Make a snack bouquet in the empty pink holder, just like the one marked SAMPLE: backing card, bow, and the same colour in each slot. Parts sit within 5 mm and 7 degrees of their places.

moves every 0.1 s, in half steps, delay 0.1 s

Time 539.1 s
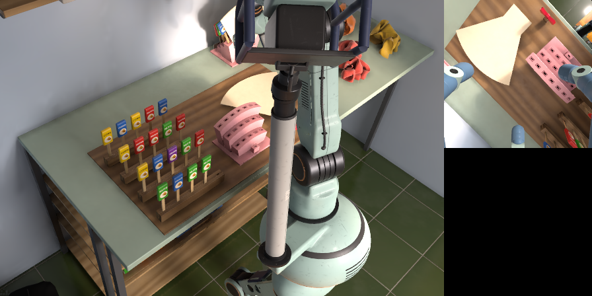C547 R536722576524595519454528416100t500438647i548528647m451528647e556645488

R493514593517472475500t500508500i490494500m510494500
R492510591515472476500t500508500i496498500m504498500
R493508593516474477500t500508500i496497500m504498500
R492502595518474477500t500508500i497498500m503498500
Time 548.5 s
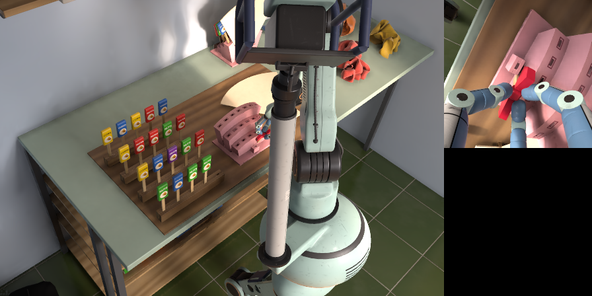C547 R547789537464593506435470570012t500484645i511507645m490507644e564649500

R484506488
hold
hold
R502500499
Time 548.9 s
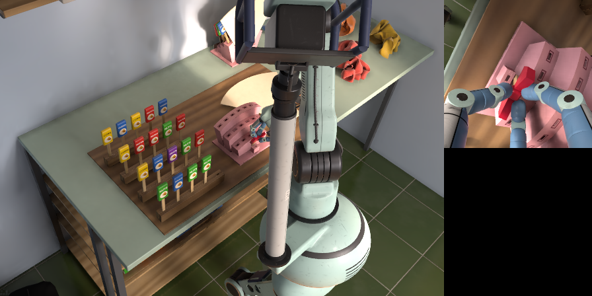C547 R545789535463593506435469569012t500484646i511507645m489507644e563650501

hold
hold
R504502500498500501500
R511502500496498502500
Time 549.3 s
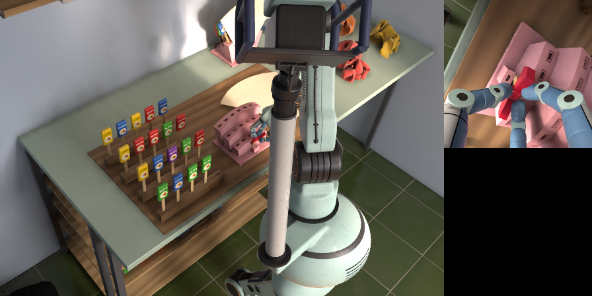C547 R545789535463593506435469569012t500484646i511507645m489507644e564650501

R511502500
R509504500i489488492m509490494
R507506501
R507504501
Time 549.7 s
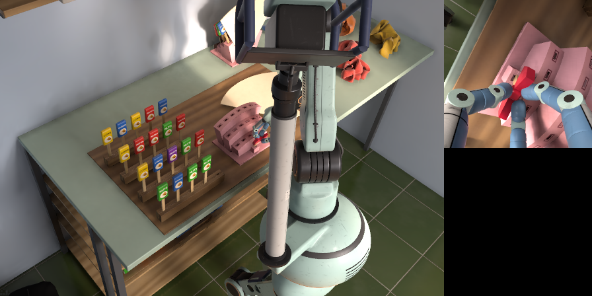C547 R547790535462592504434470569012t500484646i511507645m489507644e565651503

R505502502498502496500
R501502502496502491500t500514494i490489493m508490494
R492502501495502480500
R487502501496502476500t500514493i491489493m507491494
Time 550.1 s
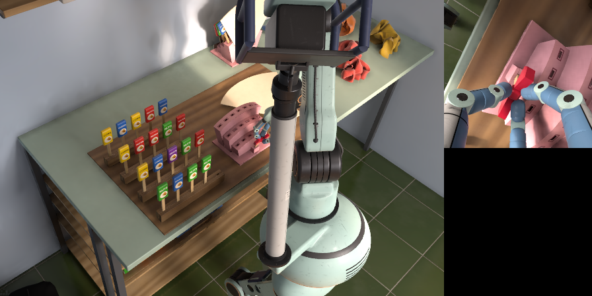C547 R547791535469595503433476571012t500483646i511506644m489506644e563650502

R490500502499502483500t500513493i492490494m506492495
R496500502t500512494i494491495m505493496
Rm504494497
hold
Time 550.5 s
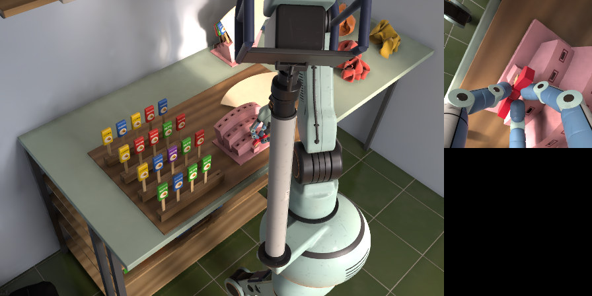C547 R546791536476597502432482571012t500483646i511506644m489506644e561650500

R497500499499500498500t500513494m505493496
R494500501496500486500
R488500503493502475500
R486502504493502475500
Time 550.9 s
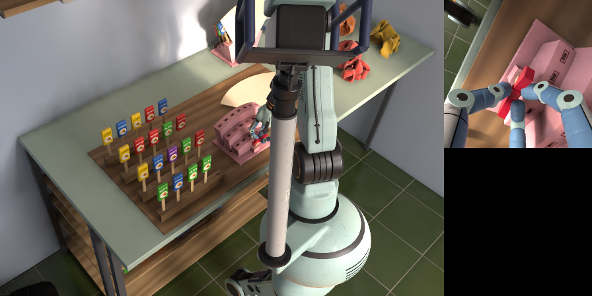C547 R546791536483598500431488572012t500483646i511506644m489506644e560650500

R486502504496502477500
R487504501497502479500
R489506500498500481500i495491496m504493497
R494504501499500487500
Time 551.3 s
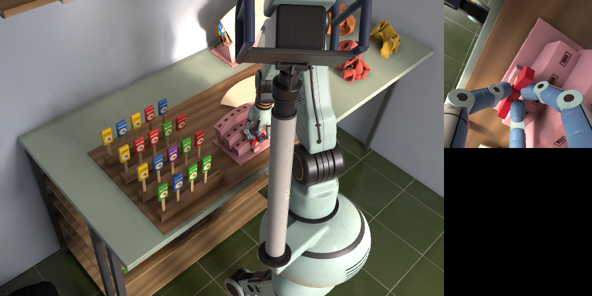C547 R543792536501600498431503572012t500483646i511506645m489506644e553651500

R498502501
R499502498502500499500
hold
R500500500m503494498
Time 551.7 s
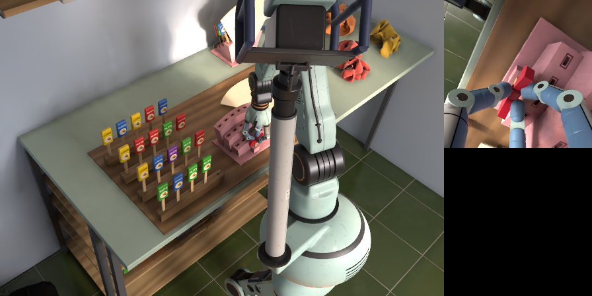C547 R543792536503600498431503572012t500483646i511506645m489506644e552651500

hold
Rt500510495i496494497m502495498
Rt500503499i499498499m501498499
Rt500499500i501500500m499500500
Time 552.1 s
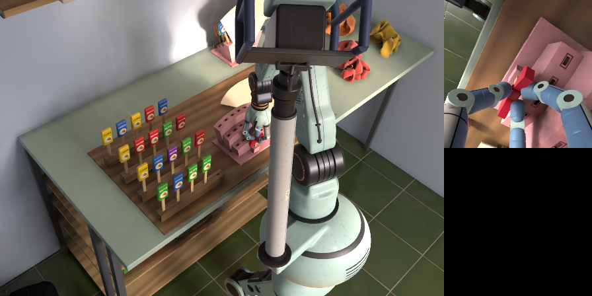C547 R543792536503600498431503572013t500483647i511506645m489506645e552651500

R500498500t500497500i503501500m497502500
Rt500495500i505502500m495503500
R500500500t500493500i509505501m491505501
Rt500495500
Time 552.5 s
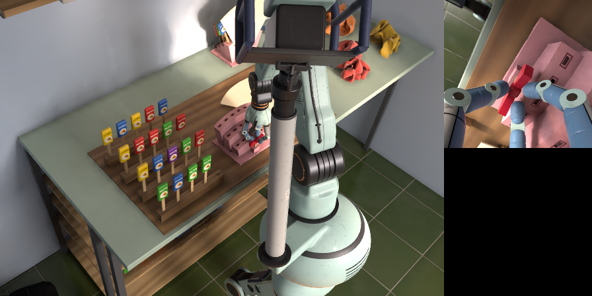C547 R543792536503600498431503572024t500477647i516509645m484509645e552651500

hold
Ri502502501m498502501
Rt500501500m499501501
R500498500
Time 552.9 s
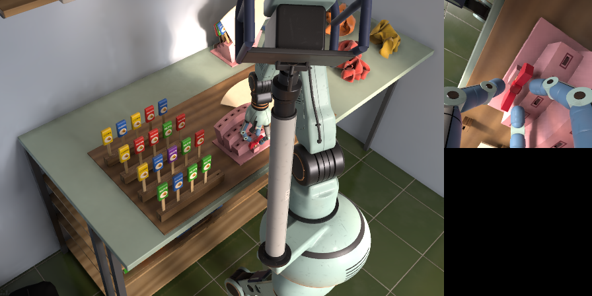C547 R543792536503600498431503572033t500474647i521512646m479512646e552651500

R500494500i501501501
R500492500
R500492500
R500492500
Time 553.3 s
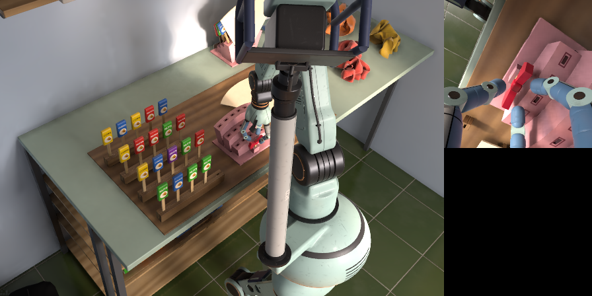C547 R543791536503600498431503572034t500475647i522513647m478512647e553651499

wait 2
R500500500
hold
R497496499t500498500i501501500m498501500
R491478495
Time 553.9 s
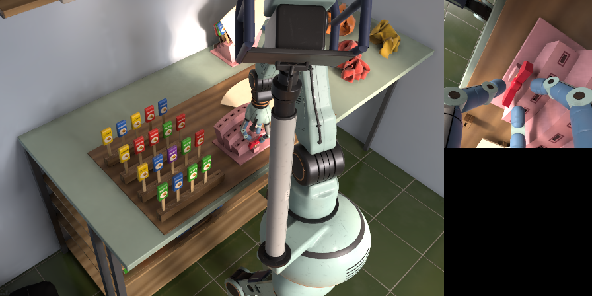C547 R543790536503600498431503572034t500475647i522513647m478513647e553650498

R479458492
R459446486
R441442480499500503500
R428442477
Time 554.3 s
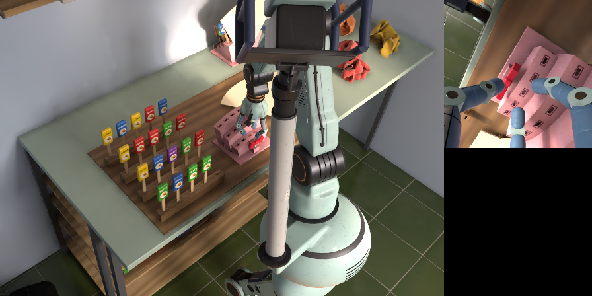C547 R534779533503600498431503572037t500473647i523514647m477513647e555646488

R422444473497500503500
R418450473498498505500
R413456473498498505500
R413462471498498505500
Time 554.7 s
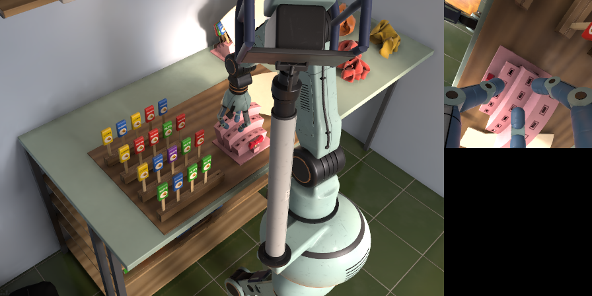C547 R517768527501600498430502572037t500473647i523514647m477514647e555643480

R410468470496498506500
R407478469496498506500
R410494470498498505500
R428520477
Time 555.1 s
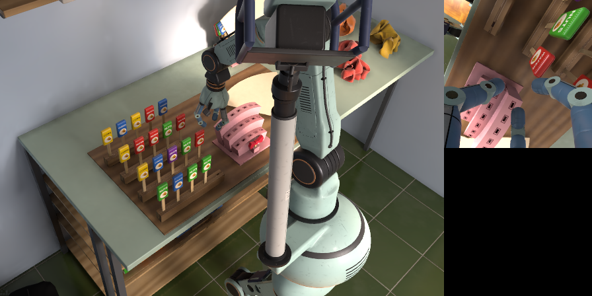C547 R498763521498600497429501571037t500473647i523514647m477514647e551644480

R453544484
R477550493
R493542499499500503500
R500524500
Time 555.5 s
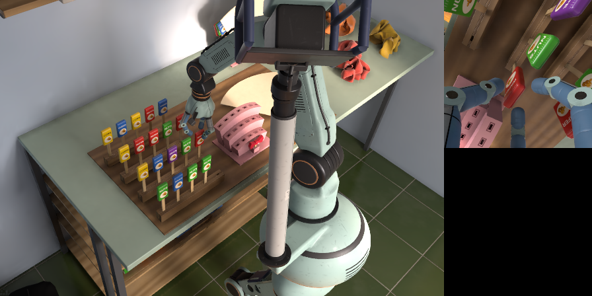C547 R491772519497600496429501571037t500473647i523514647m477514647e543648485

hold
hold
hold
R500502504500504500500t500506500i495497500m505497500
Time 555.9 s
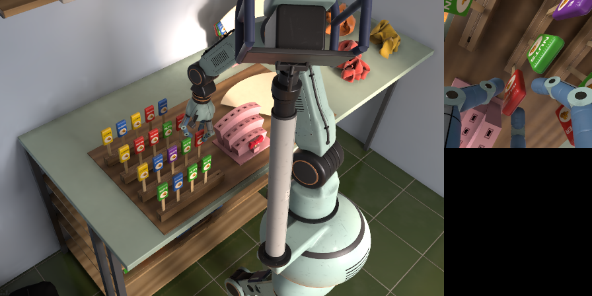C547 R492773519497600496429500571037t500473647i523514647m477514647e543648485

R499502507500506500500
R498502505500504500500t500506500i495497500
R498502501500502500500t500506500i495497500m505497500
R499500498t500505500i495497500m505497500
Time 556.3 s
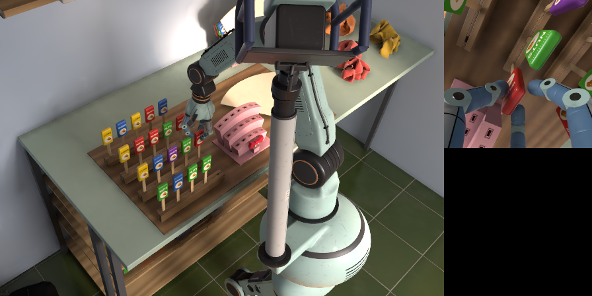C547 R491774520497600496431500573025t500480647i517510647m482511647e542649486

Rt500500499i495497500m505497500
Rt500499499i495497499m505497499
Ri495497499m505497499
Ri495497500m505497500
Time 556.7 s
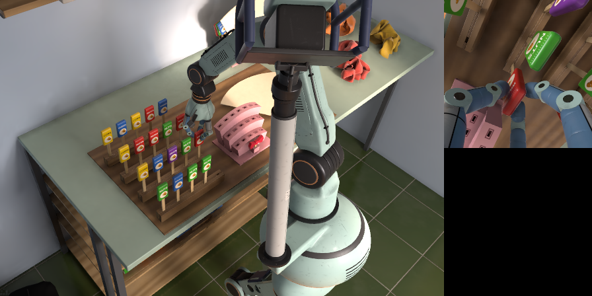C547 R491774519497600496431500573016t500480647i512507647m488507646e542648485

Ri496497500
R500496500i496497500m504498500
R500482500i495497500m505497500
R503464501i499499500m505497500
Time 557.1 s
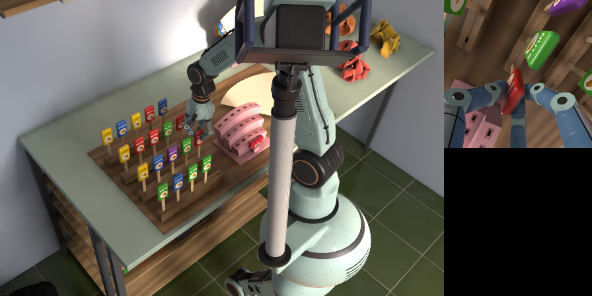C547 R491772519497600496431500573011t500479647i508505648m492505647e543648485

R513444501i498498499m501499500
R529432500t500507497i491495494m507496495
R556436508497500503500t500513494i484491489m513492490
R579452520494500505500t500517492i481488486m518489486
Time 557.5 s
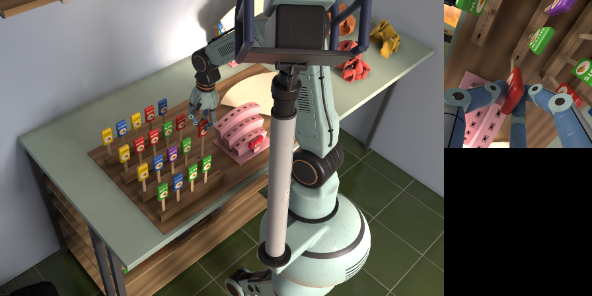C547 R498759520495600496431500573007t500480646i506504646m494504646e554643478

R589466532492500506500t500515493i481489486
R590472541492500506500
R589478548492500506500i482489487
R590482554490500507500
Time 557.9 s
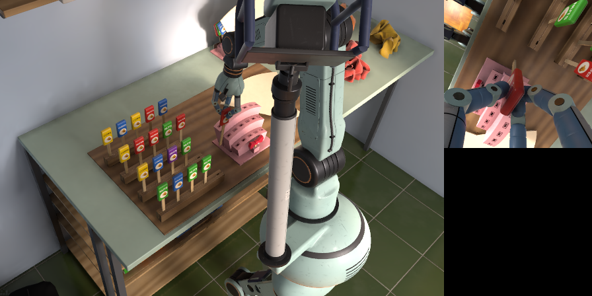C547 R517752528489599490432500573006t500481646i505503646m494503646e561641474

R588488559490500507500
R585494563490500507500
R584500565490500507500
R581506569493500508500
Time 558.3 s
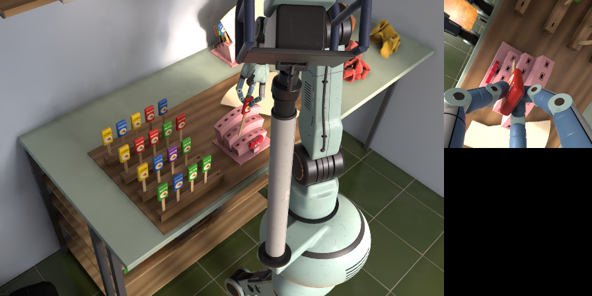C547 R535750541483597482432501573005t500481646i505503646m494503646e562642481

R578514572493500508500
R576520571492500506500
R569528566494500505500
R558536557495500504500
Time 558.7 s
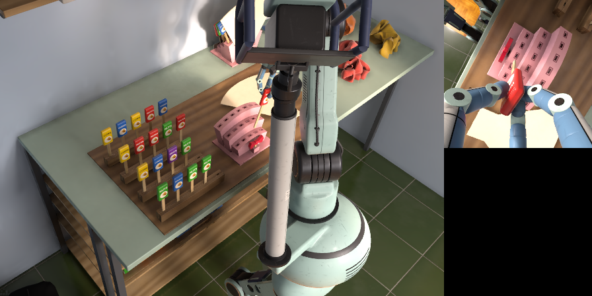C547 R551754556477594476432502573005t500481646i505503646m494503646e564648497

R539536539
R521532523
R509520509
R501510502
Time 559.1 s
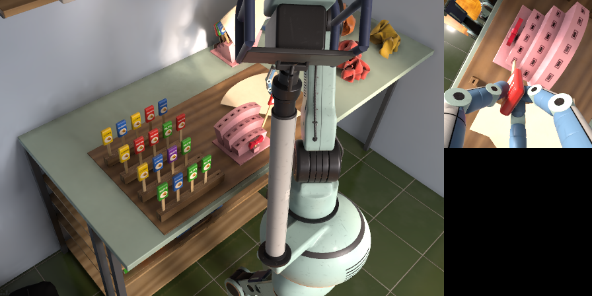C547 R556761562476594475431502573005t500481646i505503646m494503646e567652506

hold
hold
hold
R499502498
R497506497
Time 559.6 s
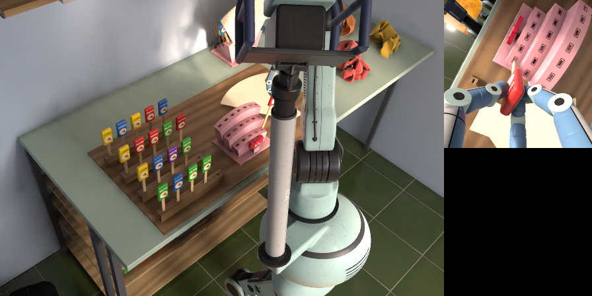C547 R556761562476594475432502573005t500481646i505503646m494503646e566652506

R497510497
R497512497
R496516495
R496520495
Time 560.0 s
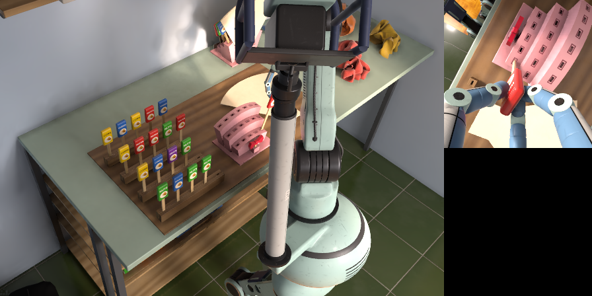C547 R555764561476594475431502573005t500481646i505503646m494503646e566653506

R496522495500498500500
R496524495
R495522498
R495518498
